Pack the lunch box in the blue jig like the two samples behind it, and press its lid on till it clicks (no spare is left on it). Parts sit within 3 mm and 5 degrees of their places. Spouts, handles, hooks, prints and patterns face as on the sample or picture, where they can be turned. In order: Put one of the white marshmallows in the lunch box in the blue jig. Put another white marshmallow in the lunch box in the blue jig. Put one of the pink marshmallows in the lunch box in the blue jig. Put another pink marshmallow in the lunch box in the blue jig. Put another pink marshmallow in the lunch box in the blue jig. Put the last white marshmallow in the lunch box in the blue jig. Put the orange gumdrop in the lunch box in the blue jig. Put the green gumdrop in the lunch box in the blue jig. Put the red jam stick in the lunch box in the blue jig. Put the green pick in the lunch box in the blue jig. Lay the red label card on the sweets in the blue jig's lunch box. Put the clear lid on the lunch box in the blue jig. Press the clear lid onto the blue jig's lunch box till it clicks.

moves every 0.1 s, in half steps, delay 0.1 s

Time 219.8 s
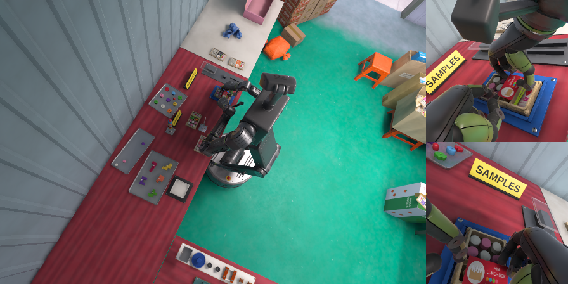C569 R591935506489599492421496561017t517523606i517567607m506543573r490541564l479539558e685909472 L588929477518597516544507411000t532422595i529390621m506460564r490463559l478462554e553904382

R498504496e500500496
R500504498
hold
L500500498
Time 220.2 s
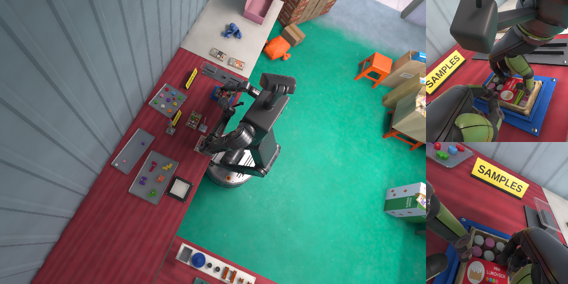C569 R591936505488599492421496561017t517523606i517567608m506543573r490541564l479539558e685909471 L588929477518597516544507411000t532422595i529390621m506460564r490463559l478462554e553904382

hold
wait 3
R498498498
hold
hold
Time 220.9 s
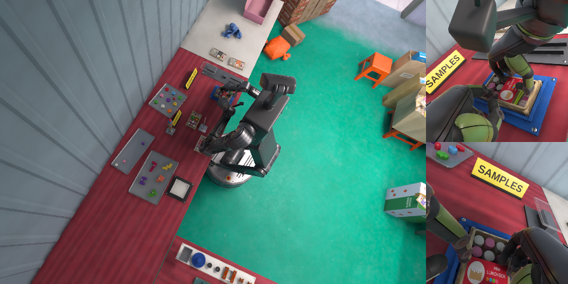C569 R590936505489599492421496561017t517523606i517567608m506543573r490541564l479539558e684909471 L588929477518597516544507411000t532422595i529390621m506460564r490463559l478462554e553904382

hold
L504500504
L511502507
L517506513
L521510517
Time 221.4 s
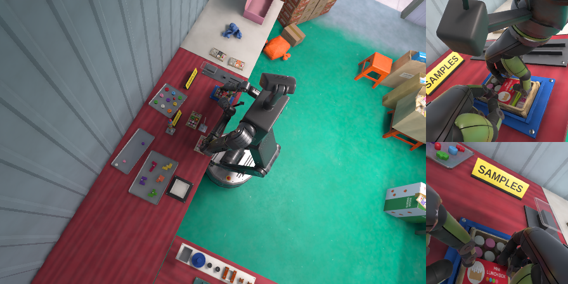C569 R590936505489599492421496561017t517523606i517567608m506543573r490541564l479539558e684909471 L589929478518597516544507411000t532422595i529390621m506460564r490463559l478462554e554904383

L521514517
L515516513
L511514507
L504512504
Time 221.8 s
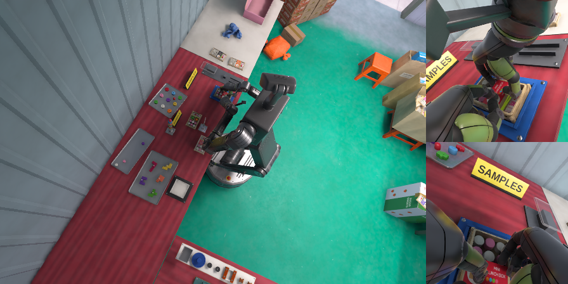C569 R591936505488599492421496561017t517523606i517567608m506543573r490541564l479539558e684909471 L593933482518597516544507411000t532422595i529390621m506460564r490463559l478462554e558906387

hold
hold
L500498498
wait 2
L500500498
L500502498
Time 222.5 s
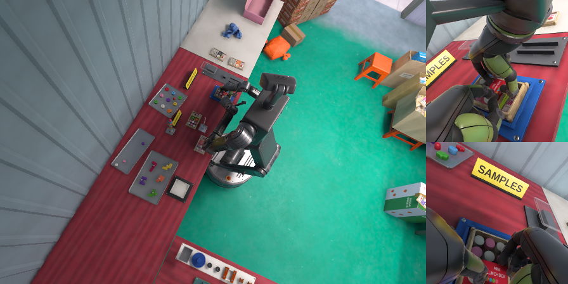C569 R590936505488599492421496561017t517523606i517567608m506543573r490541564l479539558e684909471 L594934482518597516544507411000t532422595i529390621m506460564r490463559l478462554e559906387

hold
hold
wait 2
Rt500499500i500503500r500500501
Rt500497500i500505500m500500501l500500501
